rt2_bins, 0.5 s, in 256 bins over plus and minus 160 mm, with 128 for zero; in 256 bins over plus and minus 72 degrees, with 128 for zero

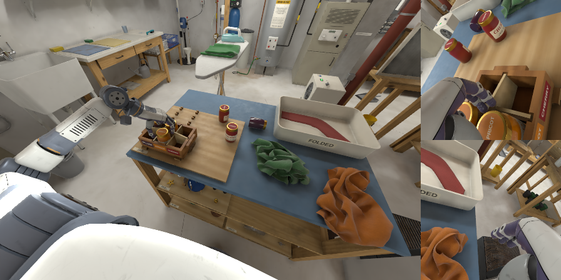R 460 -397 242, 0 0 -100, 88 -48 0, 96, tips 15 -12 123, 21 106 124, 4 106 125, -13 107 122, -28 104 102. L 460 384 108, 2 2 -100, -71 70 0, 64, tips 15 -7 124, 24 -86 126, 6 -86 125, -10 -41 62, -22 -40 56. Camera 124 29 542, 63 24 -74, 36 -93 0

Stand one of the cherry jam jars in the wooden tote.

0 128 128 128 128 128 128 0 128 128 128 128 128 128 128 128 128 128 128 128 128 128 128 144 101 162 128 128 128 86 128 128 128 128 128 128 128 128 128 128 129 131 128 128 130
